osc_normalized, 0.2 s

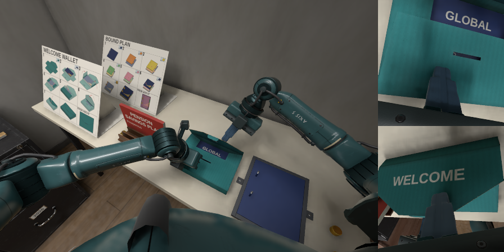R 455 -205 109, -3 44 -90, -68 -67 -30, 0. L 423 -79 42, 25 -38 -89, -67 -74 13, 0. Base. Head -10 46. Camera 107 -13 552, 69 -12 -72, -17 -99 0

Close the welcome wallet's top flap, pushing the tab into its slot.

[-0.031, 0.053, -0.127, -0.123, -0.104, 0.003, 1.00, 0.000, 0.000, 0.000, 0.000, 0.000, 0.000, 0.99, 0.000, 0.000, 0.000, 0.000, 0.000]
